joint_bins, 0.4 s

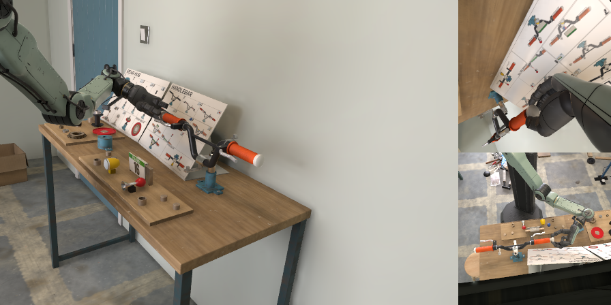R joints -78 44 59 -73 -105 -32, 417 498 192, 54 -84 -4, 72 49 -50, 24, tips 19 34 148, 31 77 149, 8 78 149, -13 51 68. Torso joints 594. Base. Camera 451 -726 498, 17 93 -33, 98 -14 11

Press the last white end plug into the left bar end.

130 123 137 128 130 123 21 128 128 128 128 128 128 128 128 128 128 128 128 128 128 128 128
